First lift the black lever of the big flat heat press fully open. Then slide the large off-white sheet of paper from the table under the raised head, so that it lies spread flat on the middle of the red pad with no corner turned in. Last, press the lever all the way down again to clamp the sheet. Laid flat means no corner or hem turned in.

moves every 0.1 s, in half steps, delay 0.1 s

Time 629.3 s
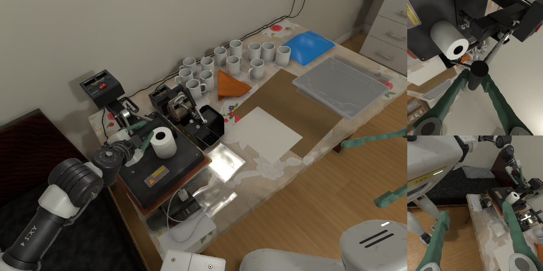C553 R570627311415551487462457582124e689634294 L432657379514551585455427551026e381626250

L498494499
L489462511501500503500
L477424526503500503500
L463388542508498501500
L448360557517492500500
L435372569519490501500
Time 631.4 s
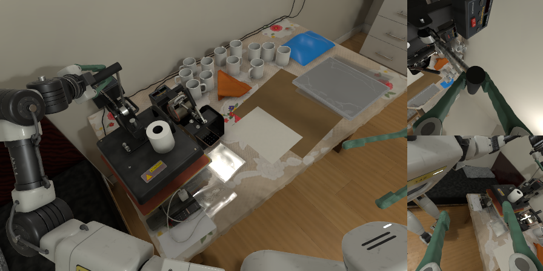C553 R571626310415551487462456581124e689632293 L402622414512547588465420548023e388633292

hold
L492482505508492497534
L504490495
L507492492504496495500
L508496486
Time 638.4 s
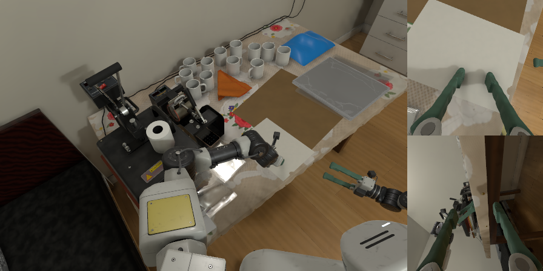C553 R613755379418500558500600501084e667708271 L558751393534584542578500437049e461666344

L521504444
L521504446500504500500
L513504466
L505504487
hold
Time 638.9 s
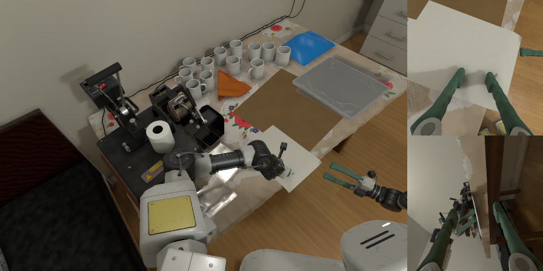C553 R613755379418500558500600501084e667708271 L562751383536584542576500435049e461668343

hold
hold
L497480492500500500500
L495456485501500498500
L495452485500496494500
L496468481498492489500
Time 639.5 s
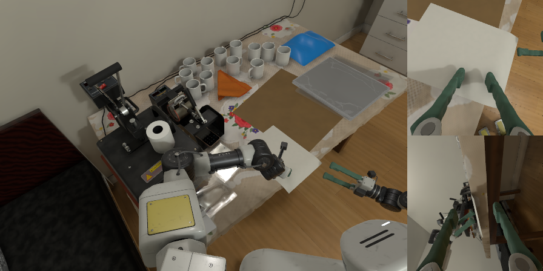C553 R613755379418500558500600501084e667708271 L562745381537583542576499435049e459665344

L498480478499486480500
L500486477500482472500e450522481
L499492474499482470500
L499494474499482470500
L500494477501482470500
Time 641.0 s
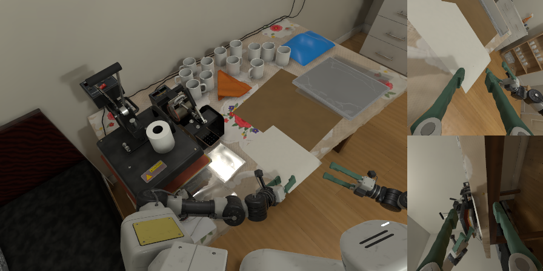C553 R613755379418500558500600500084e667708271 L561739362561547563575439473049e435694319

L502506484502482473503e521556457
L501508485502482473500
R497500503500500500493 L503510486500482472507
R486498514500498500500 L502512488500482472500
R474496524500496500486 L504512489502482473504
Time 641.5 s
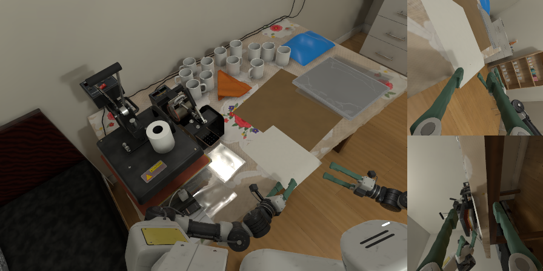C553 R612755380418500558500600500084e666707273 L561741358560533573561422485056e440707307

R467496530 L504514491502482473500
R465496531500498500489 L504516491502482473504
R461496530 L504518491500482472500
R462494526500498500467 L504520491499482474504
R477494517 L505520493499482474500e543534465
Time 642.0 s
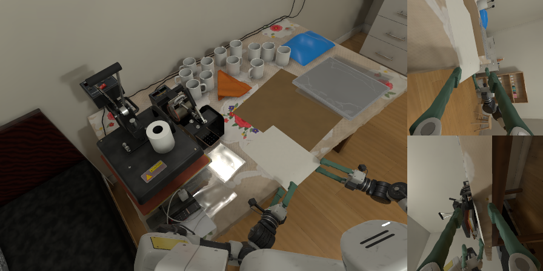C553 R603754388417499555499600501057e659705283 L562745356554518582541409493067e449719296

R493492508499500497463 L504520495499482474504
L505522493502482473500
R503498499500500500475 L505522491500482472504e548534441
L507524494501482470500e553536424
R498500499 L504526500499480470503e561532425
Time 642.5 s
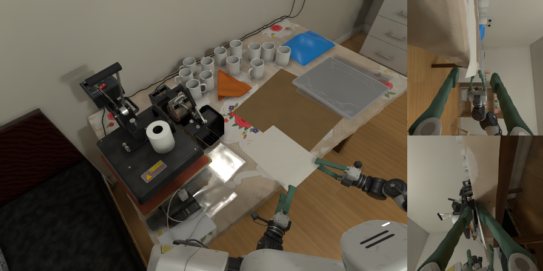C553 R601753389416500555500600500002e659705283 L564751354544506590518402498076e462728282

L507522505498484476500e558522443
R500500500 L510514514498488482500e549512467
L511508528500492489500
L515500540500496496480
L516496542
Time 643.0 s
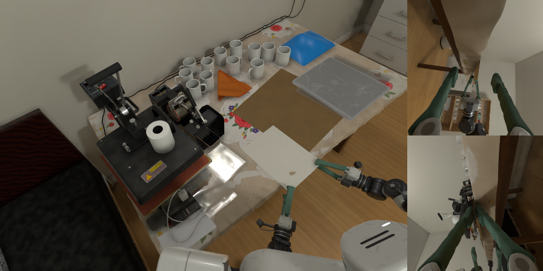C553 R601753389416500555500600500002e659704283 L566755358533499594500400499079e474730275

L514494537497500501466
L507494522
L503492508
hold
hold
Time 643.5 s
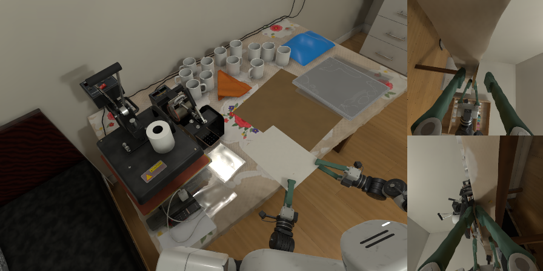C553 R601753389416500555500600500002e659704283 L568753365533500594500400500045e476730278

hold
hold
hold
hold
R513500482 L503500497500504500500
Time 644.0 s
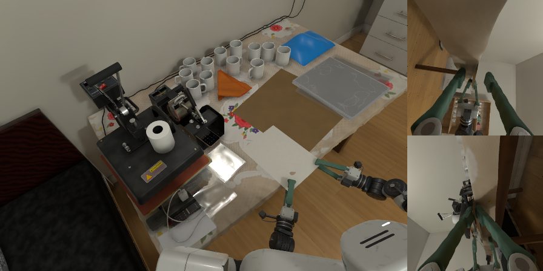C553 R601753389416500555500600500002e659704283 L568753365533500594500400500045e475730278

R529500464 L507502494500506500500
R537500452 L509500493502506501500
R535500453e529514451 L512500492502506501500
R534500455e524512454 L512500492500508500500
R531500458 L509500493500508500468
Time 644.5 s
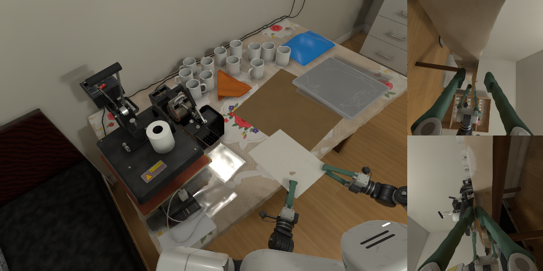C553 R609753379417500555500600500001e667709270 L570754363538500593501400500045e473730279

R521498474 L504498495
L503496499
hold
L499498502
hold
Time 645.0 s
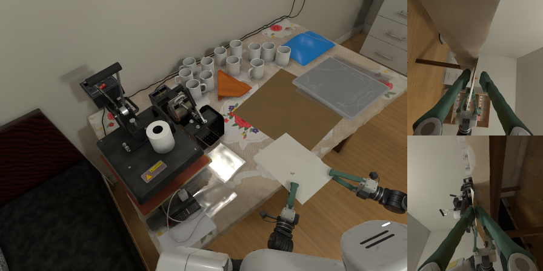C553 R612753375416500555500600500001e670709267 L572753362540500592501400500013e472729279

L500500500500500500486
L500500500
hold
hold
hold
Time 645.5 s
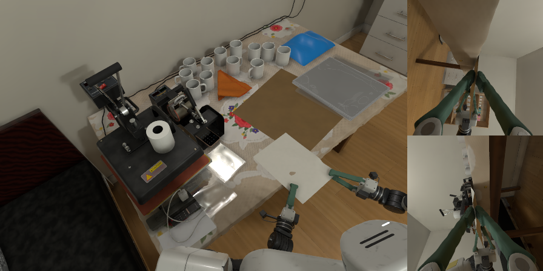C553 R612753375416500555500600500001e670709267 L571753362540500592501400500001e472729279

hold
hold
hold
hold
hold
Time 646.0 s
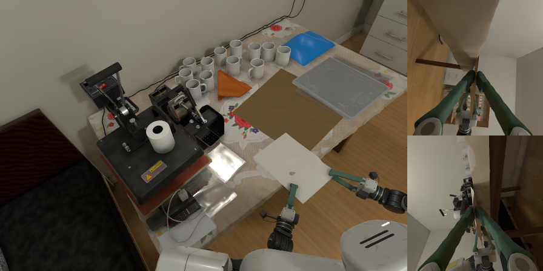C553 R612753375416500555500600500001e670709267 L571753362540500592501400500001e472729279

hold
R500500500500500500540
R500500500500500500540
R500500500500500500540
R500500500500500500540
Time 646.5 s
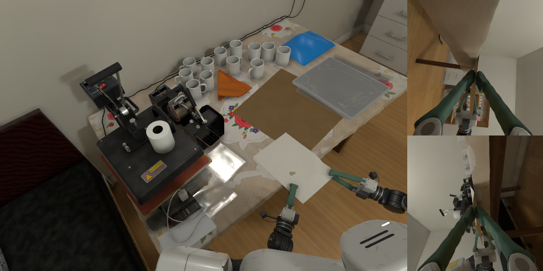C553 R612753375416500555500600500005e670709267 L571753362540500592501400500001e472729279

R500500500500500500536
hold
hold
hold
hold
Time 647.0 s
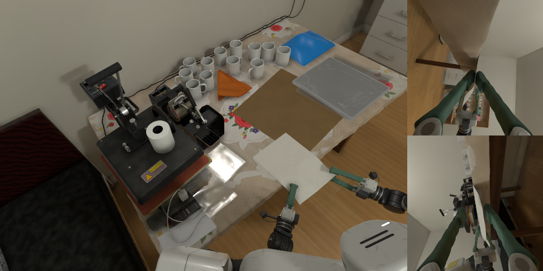C553 R612753375416500555500600500046e670709267 L572753362540500591501400500001e472729279

hold
R493502506500498500500 L507500492
R481504521500490500500 L521500474
R471502532500484500500 L531500458
R471502536500484500500 L533500453
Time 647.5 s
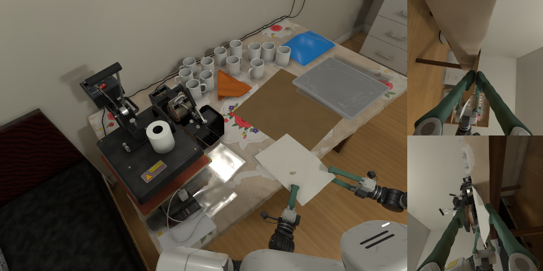C553 R609753378414499551500600501046e666704278 L574753359540500592501400500001e476730276

R473504532498484499500 L532502454
R475502533498486499500 L532500456
R477502532500486500468 L531500458e528502483
R482498519501490498500 L521500472
R491494507e495496507
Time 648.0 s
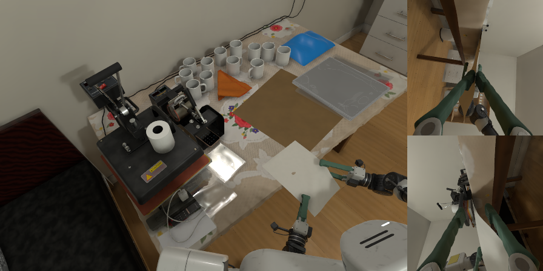C553 R603754386408499538499600501046e647694299 L582753347540500591501400500001e483731271

R501498503e518502492
Re508502495 L500498500
R498502499
R498500499500500500486
R500500500
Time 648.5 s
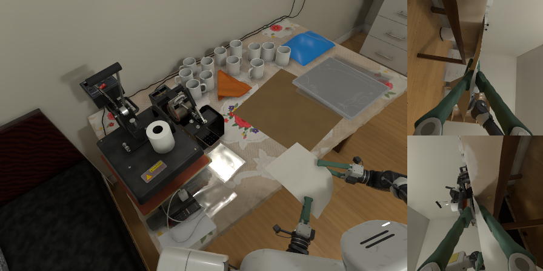C553 R602753386408500538500600501012e650695298 L583753347540500591501400500001e483731271

hold
hold
hold
hold
hold
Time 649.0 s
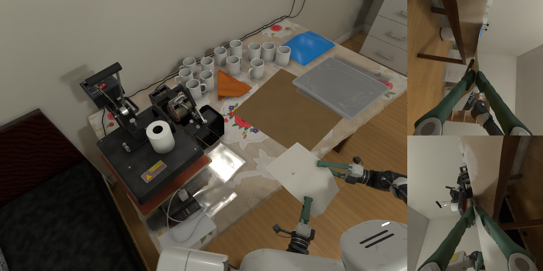C553 R602753387408500538500600501001e649695298 L583753347540500592501400500001e483731271

hold
hold
R500500500
hold
L500500500500500500540
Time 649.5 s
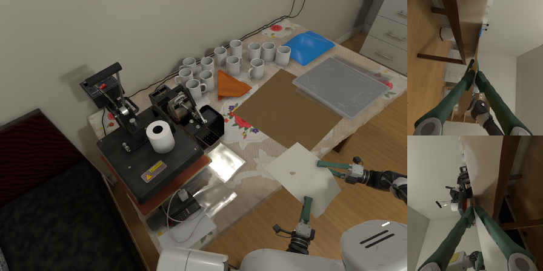C553 R602753386408500538500600501001e649695298 L583753347540500592501400500001e483731271

L501500498498500499540
L500502500498500499540
L500502500500500500536
hold
hold
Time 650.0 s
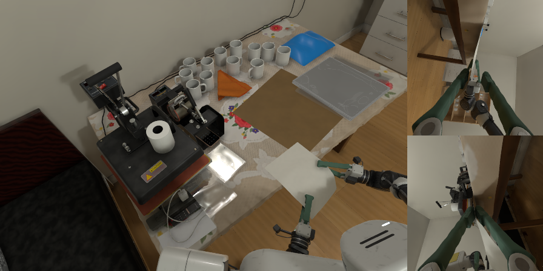C553 R602753386408500538500600501001e649695298 L583753347540500592500400500044e483731270

hold
L491500512
L477500532500502500500
L467502547
L466502551500502500500
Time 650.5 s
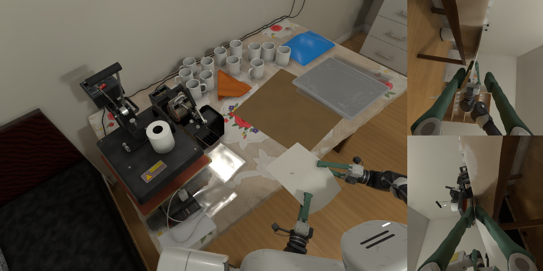C553 R602753386408500538500600501001e649695298 L580753351541500591501400500046e479731274

L467502547500504500500
L467502547500504500468
L474500535
L487496517
hold
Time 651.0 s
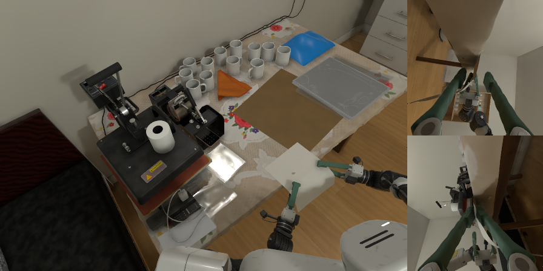C553 R602753387408500538500600501001e649695298 L572753362543500590500400500030e471729280

hold
hold
L502500501500500500486
hold
hold
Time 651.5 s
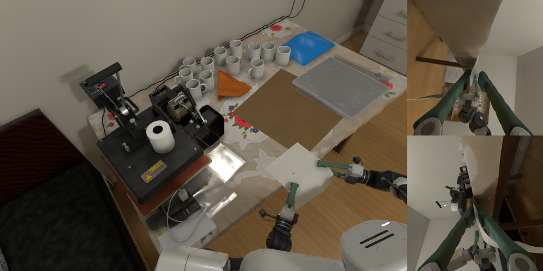C553 R602753386408500538500600501001e649695298 L572753362543500590500400500014e471729280

hold
hold
hold
hold
hold
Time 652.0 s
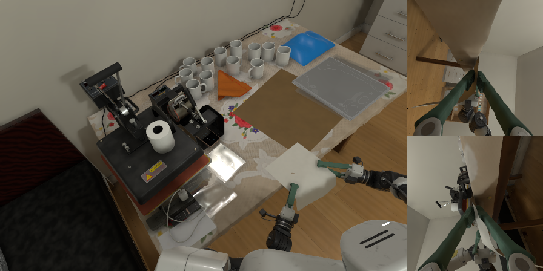C553 R602753386408500538500600501001e649695298 L572753362543500590500400500001e471729280

hold
hold
hold
hold
hold
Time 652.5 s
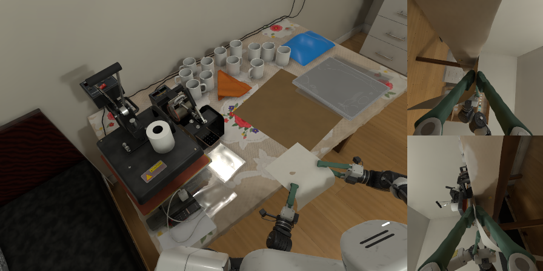C553 R602753386408500538500600501001e649695298 L572753362543500590500400500001e471729280

hold
R499496502504500495500 L498496499496500505500
R498492499509500488500 L496490499491500512500
R494482498511500483500 L496484499487500517500
R492476493512500481500 L493478495487500518500e478492517
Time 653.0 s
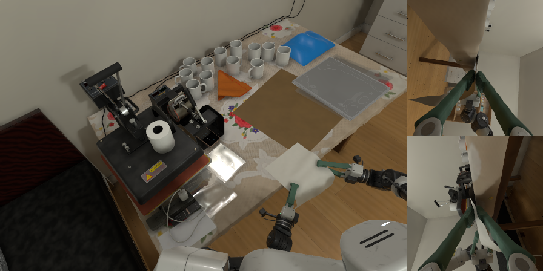C553 R602752387408503539505600505001e657694295 L572751362543506590506400504001e468728282

R486462491512498485500 L486464492488500515500e476492519
R480450490509498488500 L478454491491500512500
R468442488505498491500 L468444490495500507500
R459438484 L458440486
R448444480 L448444480498498499500
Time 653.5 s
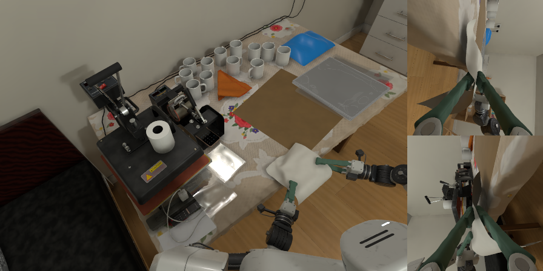C553 R596740384408511538517598512001e670697283 L566740360542519589517402513001e459726284

R438452477498500499500 L438454477
R431464474496498499500 L431466474497498497500e440488488
R426474474496498499500 L429476473498498495500e437484487
R434482477496498499500 L436484478497498497500
R448488480 L448488480499498497500e456492470
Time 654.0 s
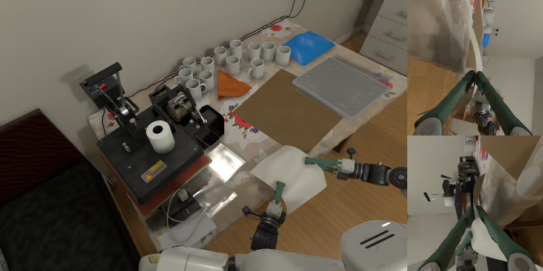C553 R578730378408514537519598510001e669703276 L549730353541520589515402516001e444723281

R470492489 L472492489e478498474
L491498496500498500500
R500500500
hold
hold
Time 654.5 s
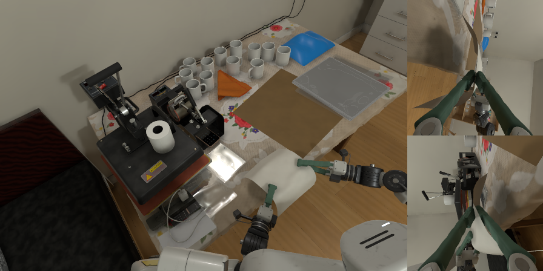C553 R573728376408514537519598509001e668704276 L543729351540521589514402517001e441723277

hold
hold
R500494500501500498500 L502494501e499498485
R499482502e502480501 L502482501e500494460
R501466503e503462503 L500466500e502484443
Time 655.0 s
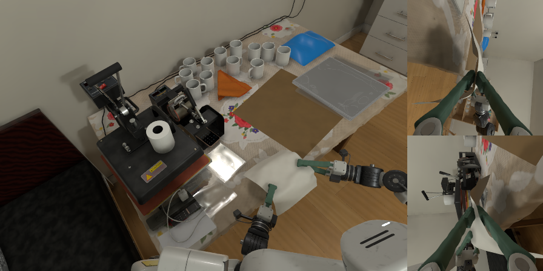C553 R573727376408515537520598510001e668703276 L544728352540521589514402517001e441723273

R502452501e506450502 L500454500e504474444
R502442501e506446500 L500444500503500499500e507468447
R500446500e504446501 L499446502e508466456
R500450500e502448501 L499450502e506464466
R501454503e500448500 L500454500e506462472
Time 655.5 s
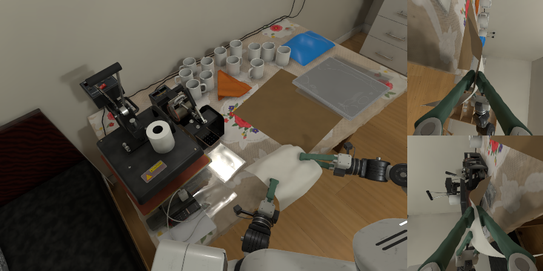C553 R573714376408515537520598510001e669689276 L544714352540520590513402516001e443714261

R501456503e500448500 L500458500e505460474
R500458500e497448501 L500458500e505460476
R500456500502500501500e498448499 L498458499e505460474
R500460500e496448499 L498462499e505458474
R501462498e496446499 L501462498e506458472
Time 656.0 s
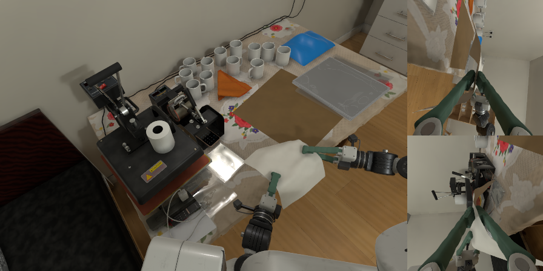C553 R573702376408514537519598511001e669675276 L544702352540520589513402515001e445704254

R501470498498500499500e492446499 L499468497e508456469
R501484496e489450500 L499480497497500501500e506460468
R499500497498500499500e494472500 L499498497e507480471
R499506497 Le505496482
hold
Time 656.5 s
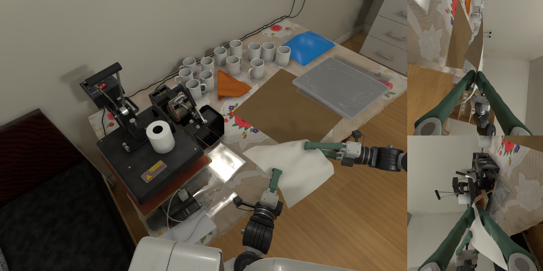C553 R573698376408515537520598509001e667666276 L544698351540521589514402517001e447696247

L500494500
hold
hold
R476498495498498499500 L478498491499500497500
R453498489496498499500 L454498485497500497500
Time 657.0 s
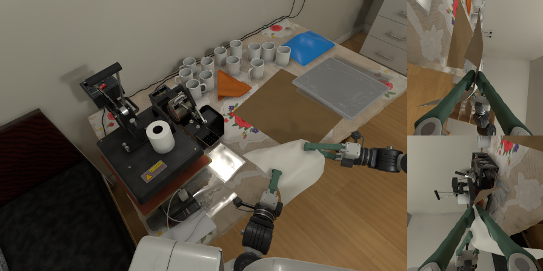C553 R573697376408515537520598509001e666666276 L543698351540521589513402517001e445696246

R432496483496498499500 L435498480497498497500
R424498480497498497500 L424498475
R413498476497496497500 L414498474498496499500
R407496475497496497500 L408498472496496499500
R401496473497496497500 L403498469497496497500
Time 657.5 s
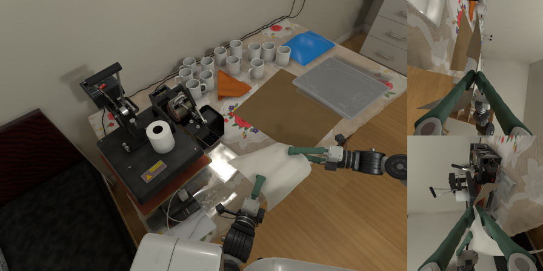C553 R553697370407518533521597507001e658670278 L524697345539523589511403520001e424686240

R400498471497498497500 L401498467497496497500
R401498467497498497500 L402498465497496497500e408420484
R405500464497498497500 L405498462497496497500e412412490
R408500461497498497500 L407498458e417406492
R409500457497498497500 L407500456497498497500
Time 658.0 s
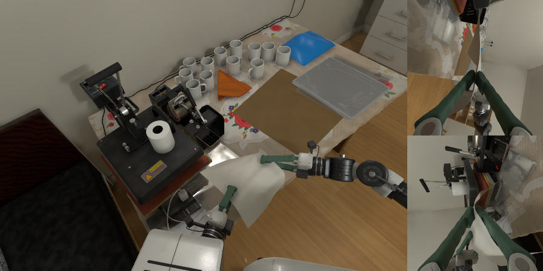C553 R526697362407521530524597504001e645675280 L498697336537524590507403523001e399663237

R411502451495500496500 L411502451497498497500
R416500451 L414502450497498497500
R421504449497500497500 L419504448497498497500
R428506447495500496500 L426506448497498497500
R437504451495500496500 L436506450
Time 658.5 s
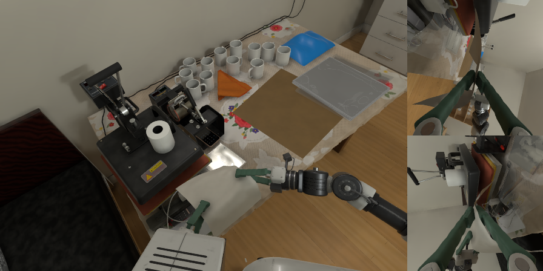C553 R503697348408525529526596501001e633680278 L475697322538526589504404527001e384636240

R449506455497500497500 L446506456498498499500
R461504462497500497500 L459506461497498497500
R473504470 L471506470
R485504484 L486504482
R496502494 L494500493
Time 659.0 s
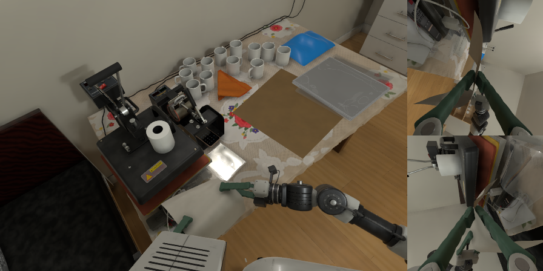C553 R492699338408528528529596499001e627683275 L464699312538527588502404529001e382628242

hold
hold
hold
hold
hold
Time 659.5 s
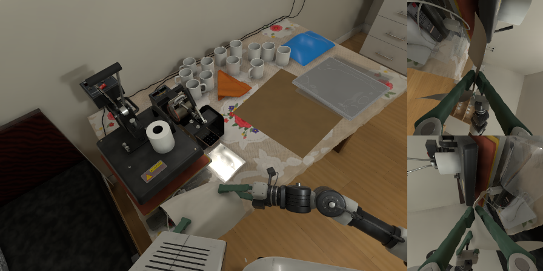C553 R491699338408528528529596499001e627683275 L464699312538527588502404529001e382627242

hold
hold
R499502502506500502500 L497504501505500504500
R499502504512500507500 L497508503512500507500
R499504504518500509500 L497512503518498509500
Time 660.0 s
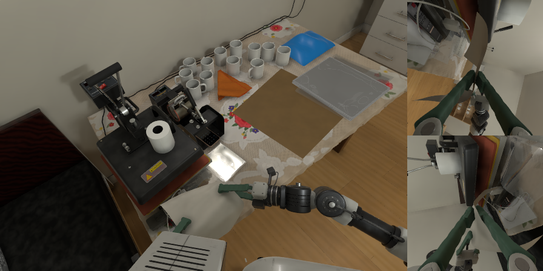C553 R491699338408526529528596501001e626684274 L463699312537526589504404526001e382630240

R498506506522500510500 L497514503520498510500
R496508505522500510500 L494516504522500510500
R495508507521500512500 L491518507522500510500
R492512510521500512500 L489520511522500510500
R492514510522502510500 L489524511519500512500
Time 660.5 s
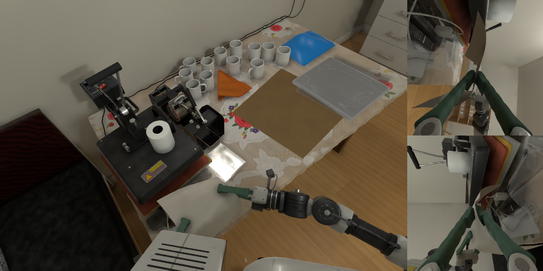C553 R490701340406511532518596520001e625686271 L462704314535511593512401507001e387641231

R492514510521502508500 L489522511518500509500
R495512509517502506500 L490518509516500508500
R496506505509500505500 L494510504
R499502502 L497504501
L498500499500500500500
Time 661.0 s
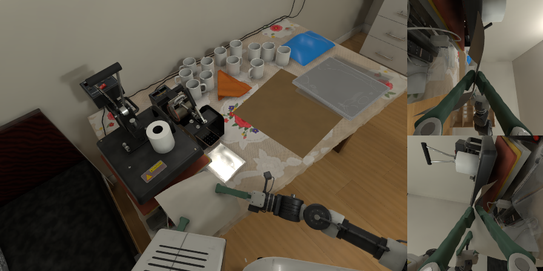C553 R488703342406500533512594533001e621687270 L460708316535501594519402494001e391648228

hold
hold
hold
hold
hold
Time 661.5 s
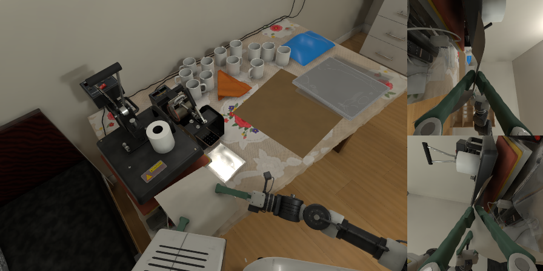C553 R488703341406501533512594533001e621687270 L460708316535501594519402494001e391648228

hold
hold
R502500501
hold
hold
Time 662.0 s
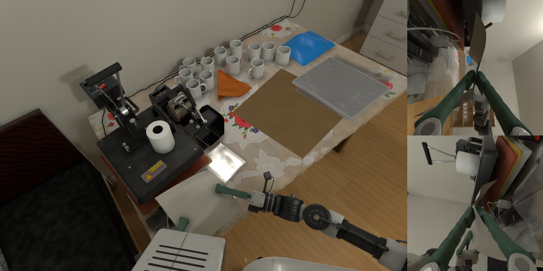C553 R488703341406501533512594533001e621687270 L460708316535501594519402494001e391648228

hold
hold
hold
hold
hold
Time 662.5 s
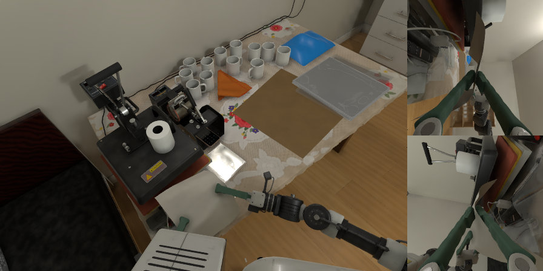C553 R488703341406501533512594533001e621687270 L460708316535501594519402494001e391648228

hold
hold
hold
hold
hold
